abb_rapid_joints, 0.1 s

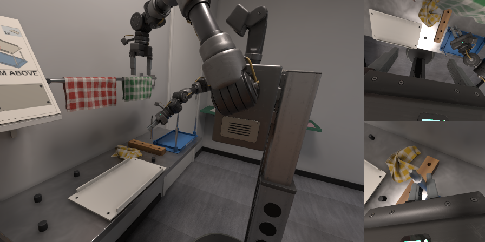R joints 85 41 -109 113 -24 -32 -77, 586 -126 127, 57 47 -67, 63 -77 0, 11. L joints 151 -8 -145 82 -29 68 -172, 526 44 460, 0 0 -100, 0 -100 0, 110. Torso joints 747. Base. Camera 10 768 487, 36 -89 -28, -92 -39 7
T_ROB_R: MoveAbsJ [85.1,40.7,-108.6,113.5,-23.6,-31.6,-76.8], vmax, fine, tool0;
T_ROB_R: g_MoveTo 11.0;
T_ROB_L: MoveAbsJ [151.2,-7.7,-144.7,81.8,-28.7,67.7,-172.3], vmax, fine, tool0;
T_ROB_L: g_MoveTo 110.0;
Set_torso [747.3];
Set_base [0.0,0.0,0.0];

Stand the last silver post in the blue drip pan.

T_ROB_R: MoveAbsJ [84.3,42.7,-109.0,115.9,-23.0,-32.7,-78.2], vmax, fine, tool0;
T_ROB_R: g_MoveTo 0.0;
